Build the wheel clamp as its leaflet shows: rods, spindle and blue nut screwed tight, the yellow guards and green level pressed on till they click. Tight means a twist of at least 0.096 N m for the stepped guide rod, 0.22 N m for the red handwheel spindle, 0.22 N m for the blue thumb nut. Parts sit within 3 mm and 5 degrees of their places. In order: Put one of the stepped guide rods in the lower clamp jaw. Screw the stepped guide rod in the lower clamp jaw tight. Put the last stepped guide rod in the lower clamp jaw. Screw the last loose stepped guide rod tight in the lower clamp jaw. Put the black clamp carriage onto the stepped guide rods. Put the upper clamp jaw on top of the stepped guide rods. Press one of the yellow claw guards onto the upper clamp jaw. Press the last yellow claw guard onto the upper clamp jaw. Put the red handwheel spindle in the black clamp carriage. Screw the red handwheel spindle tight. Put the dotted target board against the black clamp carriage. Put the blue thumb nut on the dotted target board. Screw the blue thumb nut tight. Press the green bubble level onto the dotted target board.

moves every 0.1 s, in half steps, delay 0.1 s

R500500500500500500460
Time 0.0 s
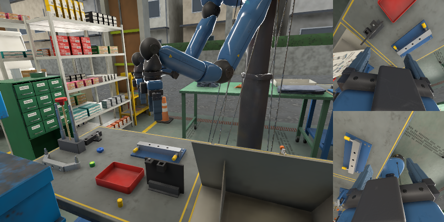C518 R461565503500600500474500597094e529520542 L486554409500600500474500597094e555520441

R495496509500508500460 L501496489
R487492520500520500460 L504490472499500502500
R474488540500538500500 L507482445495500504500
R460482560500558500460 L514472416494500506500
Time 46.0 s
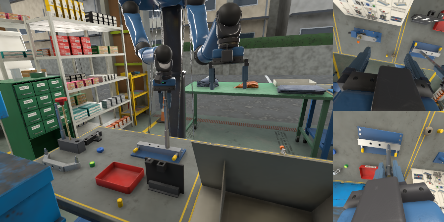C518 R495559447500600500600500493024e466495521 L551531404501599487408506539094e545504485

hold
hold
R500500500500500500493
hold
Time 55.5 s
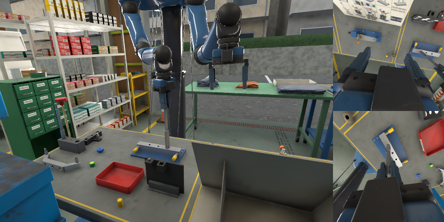C518 R495559446500600500432500427015e466495521 L551531404501599487408506539094e545504485

hold
R500500500500500500514
R500500500500500500510
hold
hold
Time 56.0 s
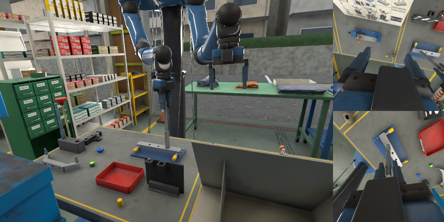C518 R495560446500600500432500427029e466495521 L551531404501599487408506539094e545504485

hold
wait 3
R500498500500498500500
R500498502500496500500
R500500502
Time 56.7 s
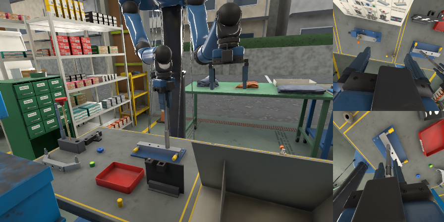C518 R495559446500600500433500426025e466495521 L551531404501599487408506539094e545504485

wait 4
R500498500500500500475
hold
hold
hold
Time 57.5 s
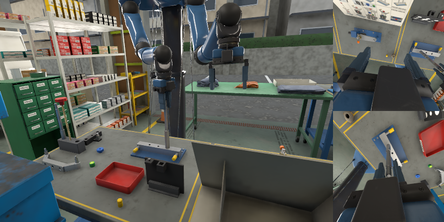C518 R495559446500600500433500425025e466495521 L551531404501599487408506539094e545504485

hold
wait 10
R500500500500504500500
R500500500500512500500
R498500502500520500500
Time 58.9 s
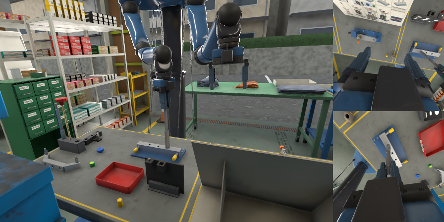C518 R495559446500600500433500426015e466495521 L551531404501599487408506539094e545504485

R498500502500520500500
R500500500500492500500
hold
hold
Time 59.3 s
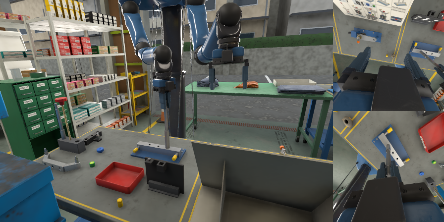C518 R495559446500600500428500430015e466495521 L551531404501599487408506539094e545504485

hold
hold
R500500500500498500514
R500500500500498500510
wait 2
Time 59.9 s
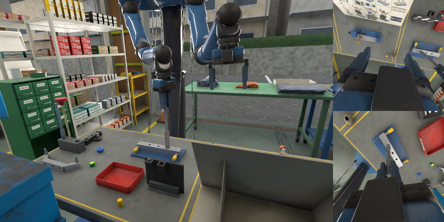C518 R495559446500600500430500428015e466495521 L551531404501599487408506539094e545504485

hold
hold
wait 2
R500472500
R500444500
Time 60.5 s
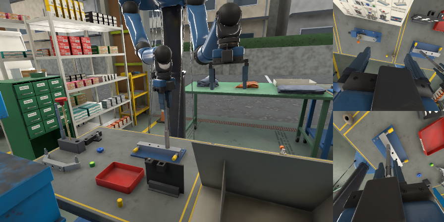C518 R495560446500600500431500428025e466495521 L551531404501599487408506539094e545504485

R498430500
R494432501500500500507
R478454500
R453480499500496502500
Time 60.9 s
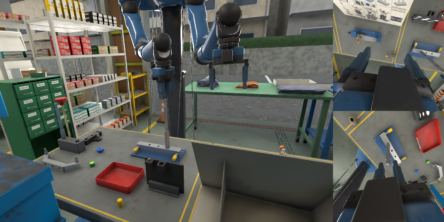C518 R495548446500600500431500428025e466495521 L551531404501599487408506539094e545504485

R419494499500494502500
R390496498500492500500
R377496502500492500500
R373496504500492500500
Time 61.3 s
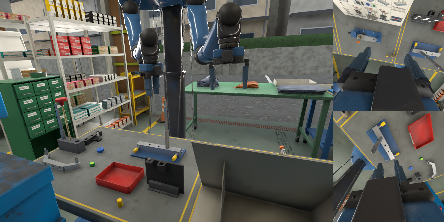C518 R482543446500600499433499426032e458499522 L551531404501599487408506539094e545504485

R372496509500490502500
R372494513498490502500
R375494514498492502500
R375496518500492502500
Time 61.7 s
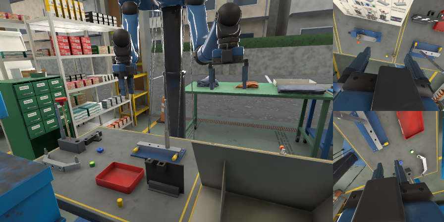C518 R450542448500600499439499421032e446503526 L551531404501599487408506539094e545504485

R376496520500490502500
R376496524498490502500
R377496528498492502500
R378494532500492502500
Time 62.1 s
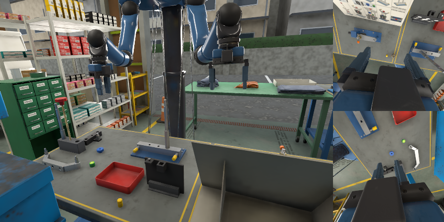C518 R423541452499600498445498417032e435506529 L551531404501599487408506539094e545504485

R374494537500490502500
R371496541498490502500
R371498541498490502500
R377500540500490500500
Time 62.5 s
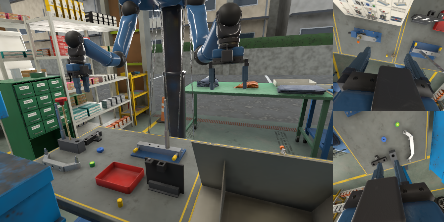C518 R395540460499600497451497413032e423506533 L551531404501599487408506539094e545504485

R386502537502492500500
R398504531502492502500
R403506528502492502500
R409512527504492499500
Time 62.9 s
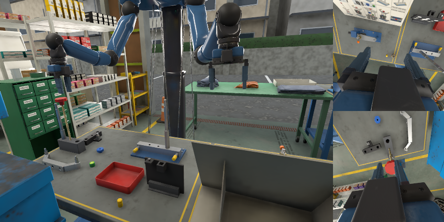C518 R370541468499600498457497410032e412503534 L551531404501599487408506539094e545504485

R425520522504494499500
R446530517502496500500
R471540511
R490544504
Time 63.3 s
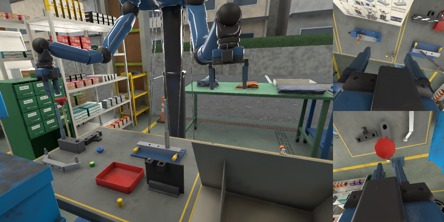C518 R353545473500600500462500408032e403499534 L551531404501599487408506539094e545504485

R500528502
R502508500
hold
R500500500
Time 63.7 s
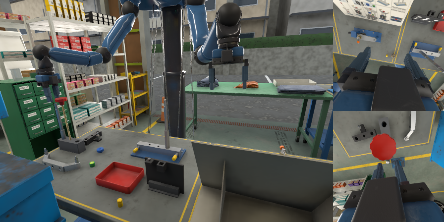C518 R352552473500600500462500408032e403499535 L551531404501599487408506539094e545504485

R500502502
R503520504
R503538504
R505548503
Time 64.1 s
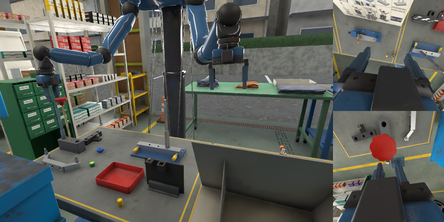C518 R352553473500600500462500408032e403499535 L551531404501599487408506539094e545504485

R502546502
R500542502
R500534502
R500520500
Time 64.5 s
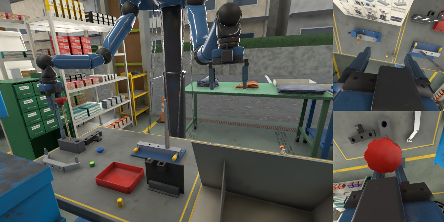C518 R352564474500600500462500408032e404500535 L551531404501599487408506539094e545504485

R500506500
hold
R500498502500500500468
hold
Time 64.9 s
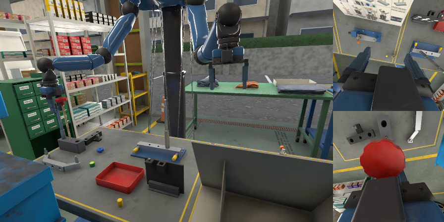C518 R352566474500600500462500408032e404500535 L551531404501599487408506539094e545504485

hold
hold
hold
hold
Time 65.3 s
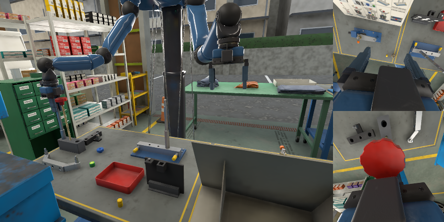C518 R352566474500600500462500408015e403500535 L551531404501599487408506539094e545504485

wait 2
R500474500
R500448500
R500430500
R502426500
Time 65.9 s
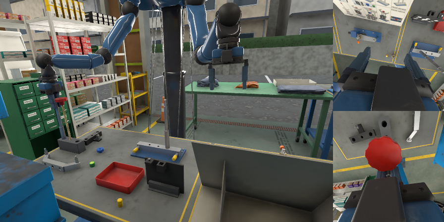C518 R352559474500600500462500408015e404500536 L551531403501599487408506539094e545504485

R502440500
R500456502
R504466512498496502500
R506470523497492505500
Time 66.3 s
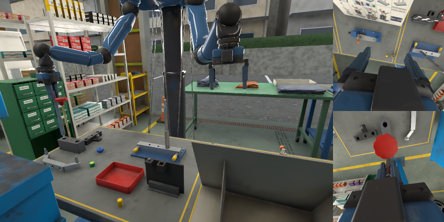C518 R353549474500600500462500408015e403500535 L551531404501599487408506539094e545504485

R517474556493482509500
R528474585492472513500
R538478587492470513500
R544480570492470511500
